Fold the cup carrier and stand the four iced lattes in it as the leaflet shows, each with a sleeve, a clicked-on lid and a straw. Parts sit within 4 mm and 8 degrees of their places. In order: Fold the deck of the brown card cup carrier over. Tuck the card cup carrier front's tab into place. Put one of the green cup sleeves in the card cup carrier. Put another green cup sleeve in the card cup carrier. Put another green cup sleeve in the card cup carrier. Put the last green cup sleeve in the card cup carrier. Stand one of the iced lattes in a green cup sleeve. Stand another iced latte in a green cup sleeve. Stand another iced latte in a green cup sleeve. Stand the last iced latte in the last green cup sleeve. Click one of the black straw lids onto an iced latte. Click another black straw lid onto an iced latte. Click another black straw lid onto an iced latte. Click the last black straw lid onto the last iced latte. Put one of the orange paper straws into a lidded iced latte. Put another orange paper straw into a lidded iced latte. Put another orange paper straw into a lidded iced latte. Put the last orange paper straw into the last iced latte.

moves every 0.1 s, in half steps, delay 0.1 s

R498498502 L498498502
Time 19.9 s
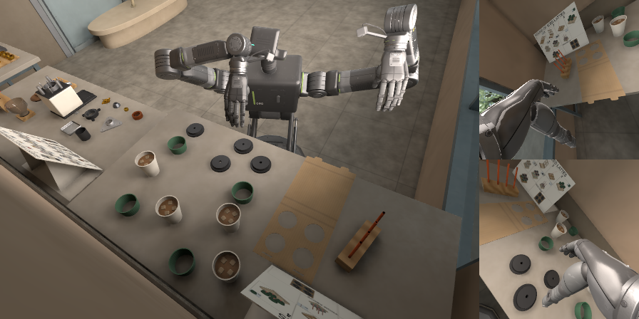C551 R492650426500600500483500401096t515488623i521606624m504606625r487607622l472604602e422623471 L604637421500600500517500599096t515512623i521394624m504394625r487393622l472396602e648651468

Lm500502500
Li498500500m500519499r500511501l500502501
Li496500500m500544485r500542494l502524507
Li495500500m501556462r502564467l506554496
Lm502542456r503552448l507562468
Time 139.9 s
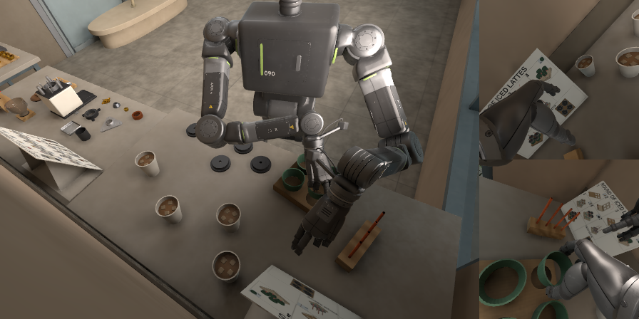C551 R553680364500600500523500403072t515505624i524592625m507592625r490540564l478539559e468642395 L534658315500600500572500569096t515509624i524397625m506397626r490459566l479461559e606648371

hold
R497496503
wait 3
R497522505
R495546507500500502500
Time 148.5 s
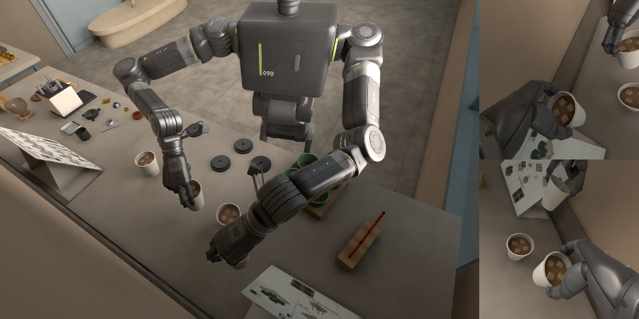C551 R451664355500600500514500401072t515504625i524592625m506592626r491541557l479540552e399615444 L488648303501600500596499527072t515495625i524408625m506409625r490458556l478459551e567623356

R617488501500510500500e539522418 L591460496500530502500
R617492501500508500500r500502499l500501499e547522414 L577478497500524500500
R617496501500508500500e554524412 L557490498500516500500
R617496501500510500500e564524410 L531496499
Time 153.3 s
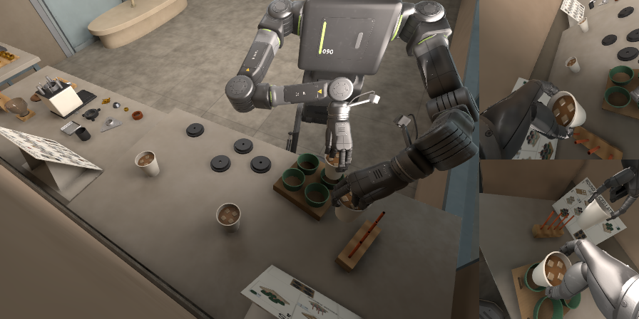C551 R569669381500600500497500400072t515505625i524592625m506592626r490543556l478542551e493629425 L561641329500600500600500506072t516496625i524408625m506409625r490457556l478459551e633620381

R498584502e500538520 Lt500489500
R500574502e501530516
R500552502e501520512
R501536504t501508500i500496500m500496499e502516508
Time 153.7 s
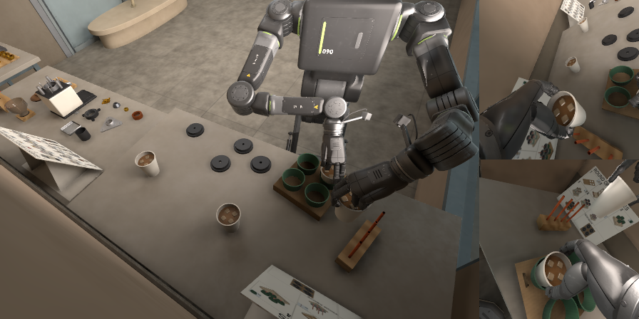C551 R568685381500600500497500400072t515504625i524592625m506592626r490543556l478542551e493637429 L561641329500600500600500506072t516495625i524407625m506409625r490457556l478459551e633620381

R500516502t500503500i500499500m500499500
Rt500499500i500501500m500501500
R498498502t500499500i500501500m500502500 Lt499490500
Rt500498500i500502500m500502500
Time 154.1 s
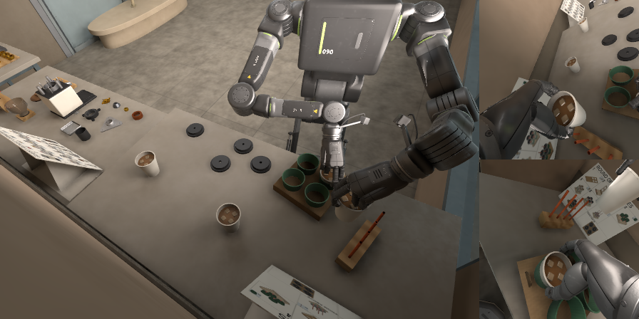C551 R568689382500600500497500400075t516503624i524593625m506592626r490543556l478542551e493639430 L561641329500600500600500506072t516495625i524407625m506409625r490457556l478459551e633621381

Rt500498500i500502500m500503500
Rt499494500i500506500m500505500r500499501l500499501
Rt499490500i500507500m500506500r500499502
Rt499493500i500504500r500498506l501498505
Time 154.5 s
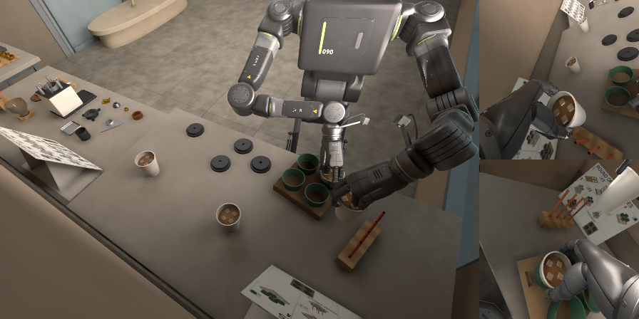C551 R568689382500600500497500400084t515498624i524598625m506597626r490543556l478541551e493639430 L561641329500600500600500506072t515495625i524408625m506409625r490457556l478459551e633620381

Rt500497500r500499504l501499504
R500494502r500498507l501499506
R500474502r500499505l500499504
R498452502t500498500i500503500m500503500l500499504
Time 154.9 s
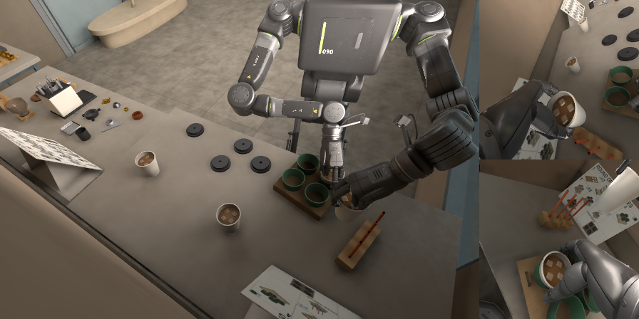C551 R568689382500600500497500400092t515493624i524600625m506600626r490541563l479540557e493639430 L561641329500600500600500506072t515495625i524408625m506409625r490457556l478459551e633621381

R487450505r500500502
R469462507500502500500m500503500 L499496506
R437476512500506500500t500499500 L496496528
R411482515500508500500e427478543 L491496553500502500500
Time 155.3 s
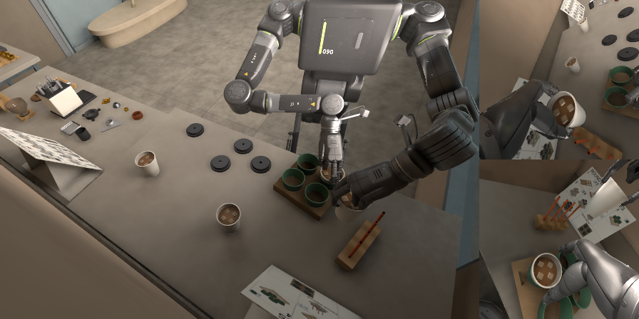C551 R564680382500600500497500400096t515491624i524603625m506603626r490540566l478539560e490636430 L561641329500600500600500506072t515495625i524408625m506409625r490457556l478459551e633621381

R392488520500508500500e414474558 L487496583
R384490521500508500500e411470569 L484496606500504500500
R382494522502508500500e415474578 L483498620500504500500
R384496521500510500500e422472583 L482498623500504500500
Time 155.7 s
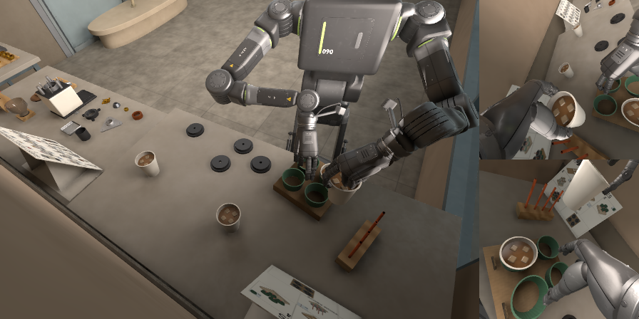C551 R544678386500600500491500400096t515490624i524603625m506603626r490540566l478539560e475631440 L558641346500600499600500505072t515495625i524408625m506409625r490457556l478459551e638627383

R383498519500510500500 L482502623502504500500
R382498520500510500500 L482506625502506500500
R382498520500510500500 L482512623
R383498519500510500500 L482520621502504500500
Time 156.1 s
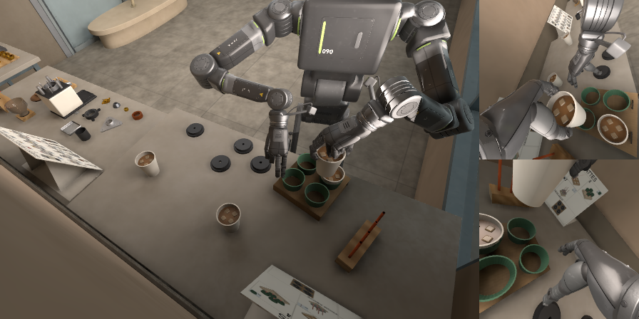C551 R520678389500600500485500401096t515490624i524603625m506603626r490540566l478539560e460626458 L555642369501600499600499502072t515495625i524408625m506409625r490457556l478459551e641635386

R386498521500510500500e461460584 L485532616502504500500
R383496519500512502500e465456583 L486546612502506502500
R385496519500512502500 L489560590
R383498519500512500500 L492566567500504502500
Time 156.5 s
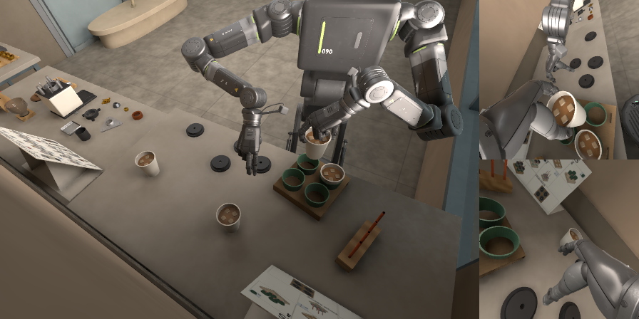C551 R497678393500600500477500403096t515490624i524603625m506603626r490540566l478539560e452618475 L551650392500600500600500499072t515495625i524408625m506409625r490457556l478459551e640643390

R383500519500510500500 L498564539
R385498519500510500500 L502548518500502500500t502490500
R385496519500512500500 L503526505
R383496519500512502500
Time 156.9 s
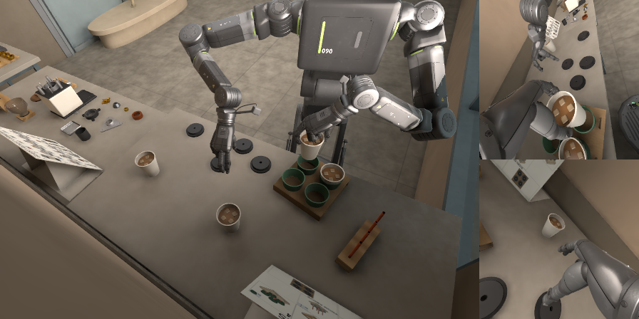C551 R474678397501600500471500404096t515490624i524603625m506603626r490540566l478539560e449612489 L550662399500600500600500497072t515495625i524408625m506409625r490457556l478459551e642650396

R383498519500512502500
R385498519500510500500
R385498519500510500500
R383496519498510500500 Lt499490500
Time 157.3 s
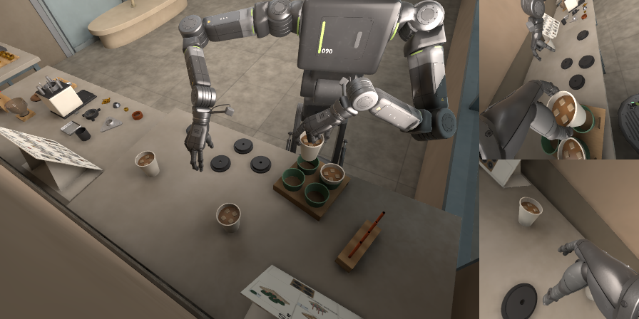C551 R451678400501600500463501407096t515490624i524603625m506603626r490540566l478539560e449608497 L550662399500600500600500497072t516495625i524408625m506409625r490457556l478459551e643651397

R386496521498512502500
R386496521500512502500
R385498519500510502500 L502498502
R385498517500510500500
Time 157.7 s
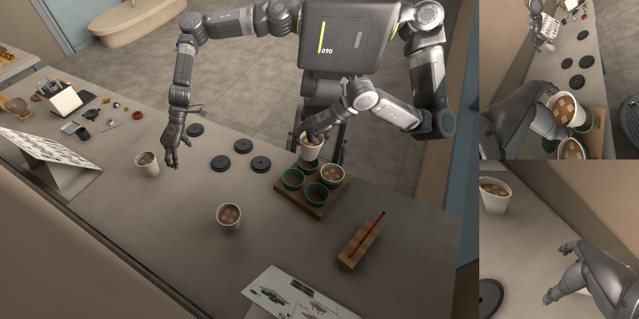C551 R428678404500600500457500410096t515490624i524603625m506603626r490540566l478539560e449606500 L550662398500600500600500497072t515495625i524408625m506409625r490457556l478459551e643651397

R385498519500510500500
R385498519500510500500e498504472
R389498518498508502500
R395496517498506502500
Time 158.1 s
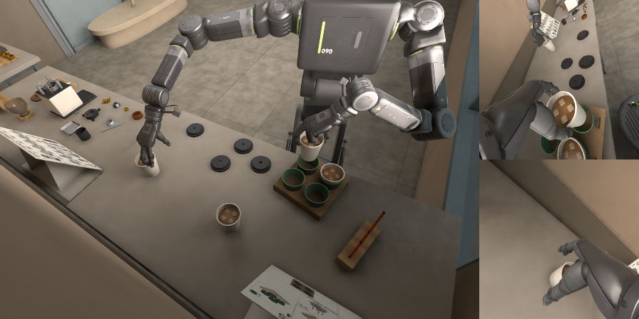C551 R405679408501600500451501413096t515490624i524603625m506603626r490540566l478539560e449607497 L550662399500600500600500497072t515495625i524408625m506409625r490457556l478459551e643651397

R416500517500506502500
R441502513
R471500508
R491498504
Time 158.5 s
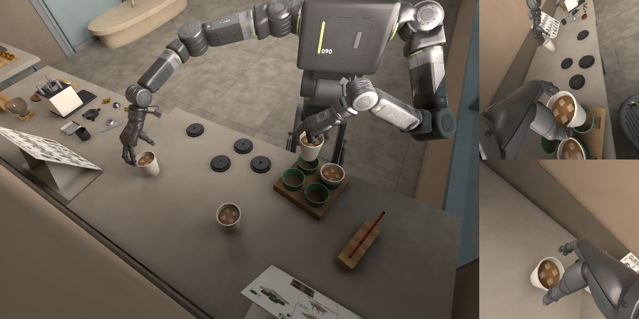C551 R390679410501600500448501415096t515490624i524603625m506603626r490540566l478539560e449610490 L550662398500600500600500497072t515495625i524408625m506409625r490457556l478459551e643651397

hold
L502496502
hold
hold
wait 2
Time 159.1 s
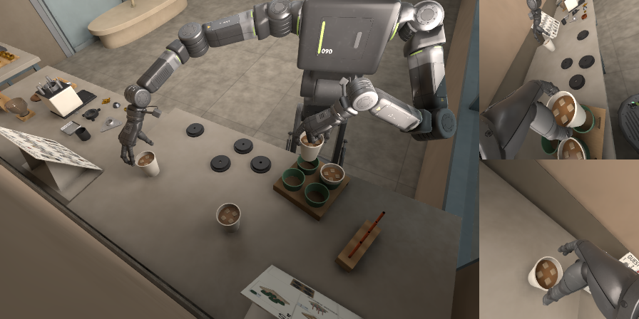C551 R389679410500600500448500415096t515490624i524603625m506603626r490540566l478539560e449611489 L550662398500600500600500497072t515495625i524408625m506409625r490457556l478459551e643651397

R502494500 L506496501
hold
hold
hold
R504520501 L504524499
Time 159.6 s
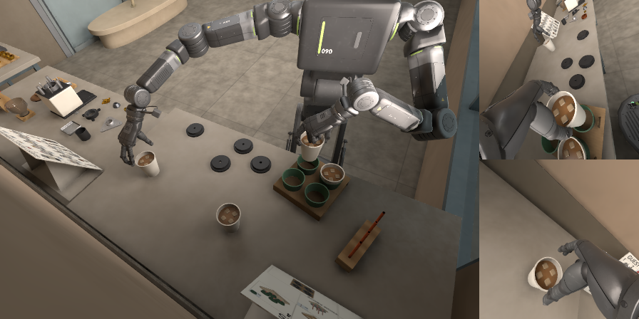C551 R389679410500600500448500415096t515490624i524603625m506603626r490540566l478539560e449611489 L551662398500600500600500497072t515495625i524408625m506409625r490457556l478459551e643651397

R504542501500502500500 L507554496
R506552501 L508584498
R504540501 L506590499
R504522501 L504586501
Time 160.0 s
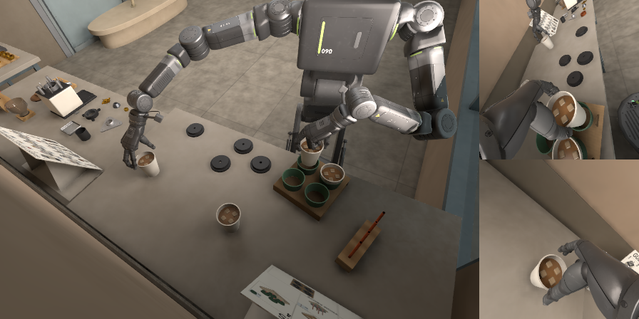C551 R389686410501600500447500415096t515490624i524603625m506603626r490540566l478539560e450614487 L551671398500600500600500497072t515495625i524408625m506409625r490457556l478459551e646654400

R502506502 L504574501
L503552503t502490501
R502496502 L502536502
L502516502
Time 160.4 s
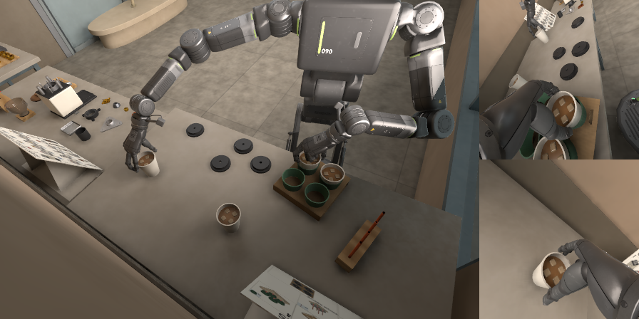C551 R389689410500600500447500415096t515490624i524603625m506603626r490540566l478539560e450615486 L551687398500600500600500497072t515495625i524408625m506409625r490457556l478459551e650659406

hold
Lt500490500
Rt500504501i500498500m500498500 L502500502t500492500i499503500m500504500
Rt500509501i500492500m500492500 Lt500497500i500501500m500501500
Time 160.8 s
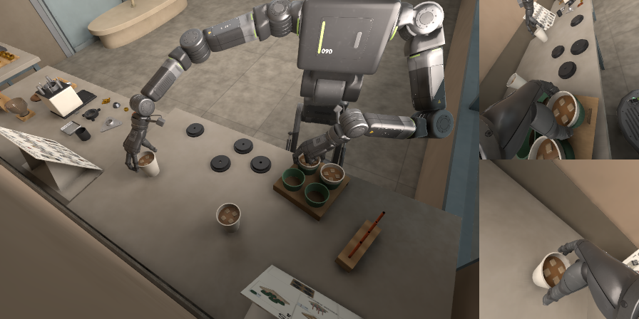C551 R389689410500600500447500415096t515490624i524603625m506603626r490540566l478539560e450615486 L551689398500600500600500497072t516496625i524408625m506409625r490457556l478459551e650660406

Rt500512501i500488500m500489500 Lt500501500i500499500m500499500
Rt500510500i500490500m500489500 Lt500501500i500499500m500499500
Rt501499501i500503500m500502500 Lt500502500i500498500m500498500
Rt501502501i499502501m500503500r500500498l501500498 Lt500502500i500498500m500497500
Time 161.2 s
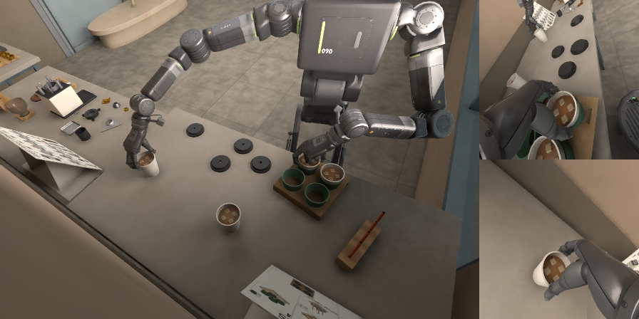C551 R389689410500600500447500415078t515500626i524593625m506593626r490540566l478539560e450615486 L551689398500600500600500497075t516497625i524406625m506408625r490457556l478459551e650660406

Rt500501500i499499501m500502500r500500497 Lt500506500i500494500m500492500r500501501l500501501
Rt500509501i500494501m500495500l501500497 Lt500508500r500501502l501502503
Rt500509500r500500497l501500497 Lr500500505l501502505
Ri500496500r500500497 Lr500501504l501501503
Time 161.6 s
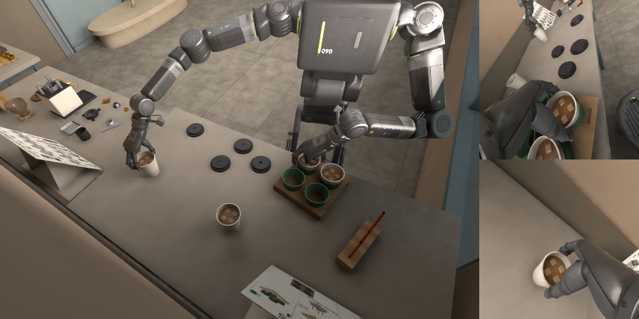C551 R389689410500600500447500415077t515501626i524593626m506593626r490540563l479539557e450615486 L551689398500600500600500497089t516505625i524400625m506401625r490458557l478460553e650660406

Ri499495500m500498500r500500497l500500498 Lr500501507l500500502
Rt500506500i499494500m500497500r500500497l500500498 Lt499500500l500500502
Rt500507500m500496499l500500498 Lr500501505
Rt501508500i500494500r500501497l500501498 Lr500500502
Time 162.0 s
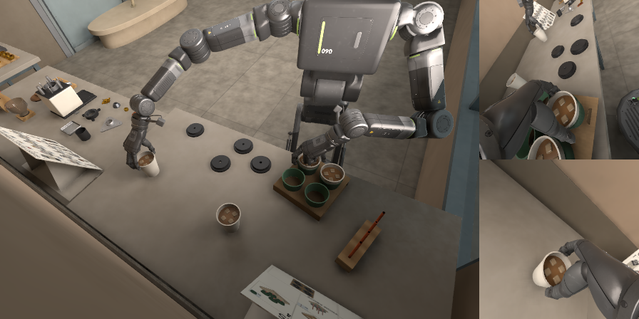C551 R389689410500600500447500415074t515503625i523592626m506591626r491540560l479539554e450615486 L551689398500600500600500497092t515507625i524400625m506400625r490459564l478461556e650660406

Rt501509500l500501498 Ll501500502
Ri500494500m500496500
Rt500509500r499501499l500501499
Ll500500501
Ll500500501
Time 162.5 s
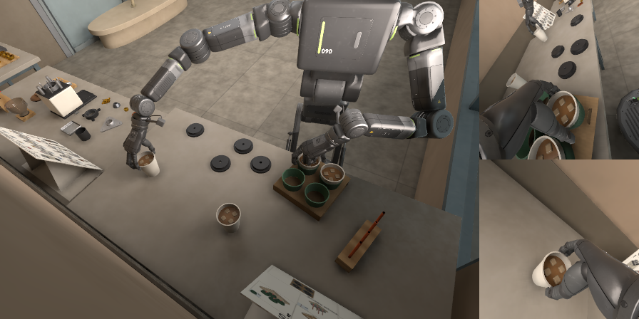C551 R389689410500600500447500415073t515503625i524591626m506590625r490541557l479540552e450615486 L551689398500600500600500497091t515506625i524400625m506400625r490460566l479461559e650660406

Ri499494500r500501499l500501499
hold
hold
R502494500
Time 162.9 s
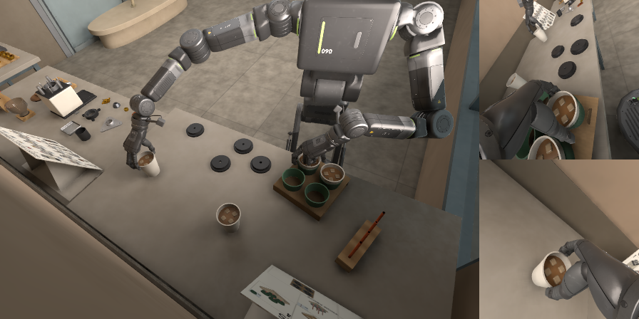C551 R389689410500600500447500415073t515503625i523591625m506590625r490542556l478542551e450615486 L551689398500600500600500497091t515506625i524400625m506400625r490460566l479461559e650660406

hold
R504478499 L502480502
R506452501500498500500 L502456502t500501500i500502500m500501500
R516424500500496500500 L511438494500498500500t500497500i500504500m500504500
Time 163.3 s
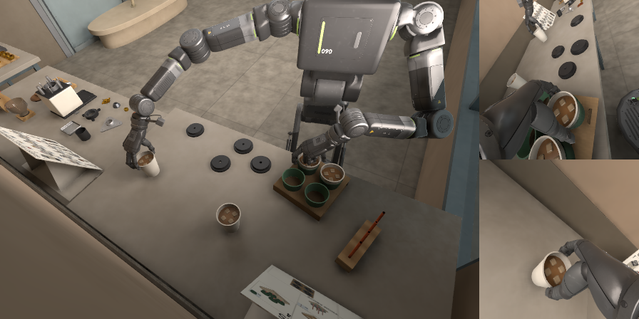C551 R389688409500600500447500415073t515503625i523591625m506590625r490542556l478542551e450615485 L551687398500600500600500497091t515506625i524400625m506400625r490460566l479461559e650660406

R534408497500492500500 L527440482500496500500
R559408491500492500500 L551452462500490500500
R585416485500490500500 L574464445500488500500
R606434481500490500500 L589474431500484500500
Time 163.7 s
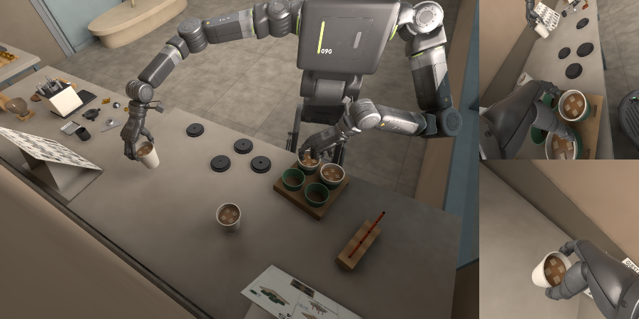C551 R396672408500600500451500413073t515503625i523591625m506590625r490542556l478542551e449608493 L557677393500600500600500502084t515503626i524404625m506404625r490460566l479461559e653656403

R616450479500488500500t501510501r500501500 L594482426500484500500
R620468478500488500500 L593488428500482500500t500499500i500503500m500502500
R620478478500488498500 L592492426500482500500t500500499i500500501m500499500
R622484477500488498500 L593494428500484500500i500499500m500499500
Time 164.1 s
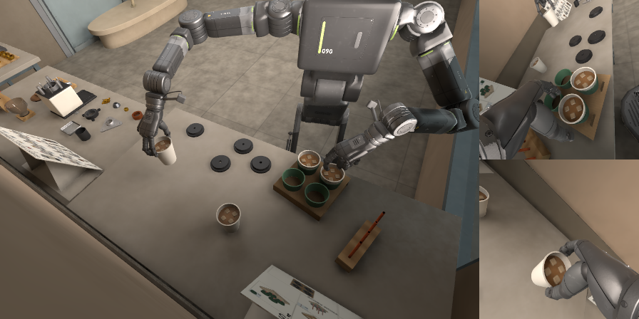C551 R418663404499600500458500409073t515503625i523591625m506590625r490543556l478542551e449604500 L575674379500600500599500513083t515503625i524405625m506405625r490460566l479461559e667650403

R622488477500486498500 L589496429500486500500m500499500
R624492477500486500500 L575498442500488500500
R624496477500486500500 L558498457500492500500
R622498477500486500500e498506472 L534498476500496500500
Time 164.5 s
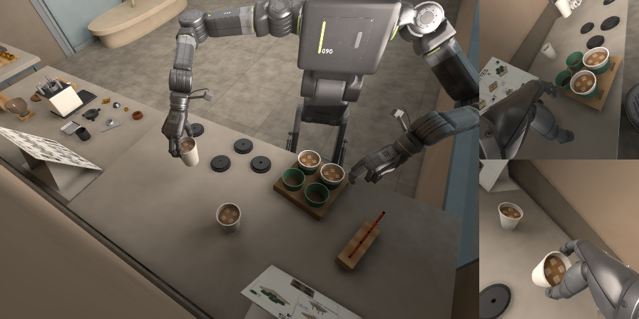C551 R442662399499600500466500406073t515503625i523591625m506590625r490543556l478542551e449604501 L591673366500600500598500522084t515503624i524403625m506403625r490460566l479461559e679645406

R622498477500486498500e499508466
R622496477500488498500e499508457
R622496477500488498500
R624494477500486500500
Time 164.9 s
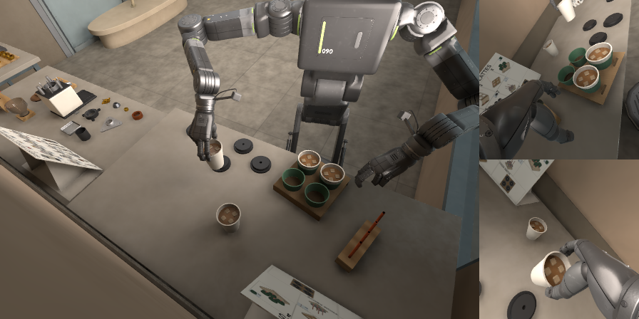C551 R465662395500600500474500403073t515503625i523591625m506590625r490543556l478542551e449606495 L594673364500600500597500523084t515503624i524403625m506403625r490460566l479461559e681644407

R624496477500486500500
R624496477500486500500
R620498478500488500500
R622496479500488500500e520518412
